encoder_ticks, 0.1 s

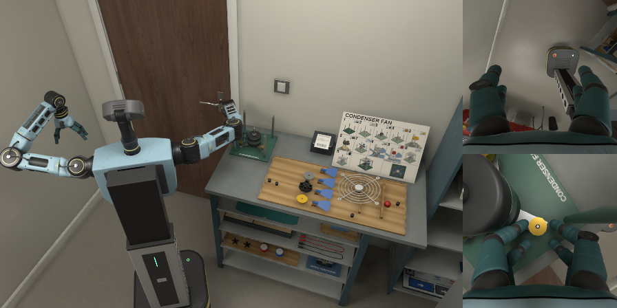R joints 75 60 -89 60 -101 99 66, 440 -524 37, -38 -18 -91, -42 91 0, 30, tips 19 -24 131, 19 22 131, -19 23 131, -19 -22 131. L joints 129 80 -94 121 -65 115 -43, 338 321 314, 0 0 -100, 0 -100 0, 112, tips 19 66 131, 19 -66 131, -19 -66 131, -19 66 131. Torso joints 733. Base. Camera -1145 -245 1457, 72 -10 -69, -18 -98 -4
2903,2727,1039,2733,898,3174,2799,30,19,-24,131,19,22,131,-19,23,131,-19,-22,131,3510,2958,977,3428,1305,3353,1553,112,19,66,131,19,-66,131,-19,-66,131,-19,66,131,733,0,0,2048

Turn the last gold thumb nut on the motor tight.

2907,2679,1040,2675,895,3178,2791,27,19,-22,131,19,23,131,-19,23,131,-19,-22,131,3509,2956,976,3426,1304,3352,1552,112,19,66,131,19,-66,131,-19,-66,131,-19,66,131,733,0,0,2048
